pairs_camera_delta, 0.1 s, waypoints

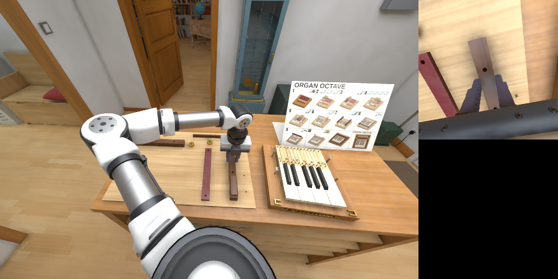R 98 82 646, 0 70 72, 100 5 -5, 27. Base. Camera 1459, 0 -70 -71

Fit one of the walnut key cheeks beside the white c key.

position x=+0 y=-12 z=-12 rotation rx=+0.1 ry=+0.1 rz=+0.0 grip=-27 | base forward=+0 left=+0 turn_left=+0.0
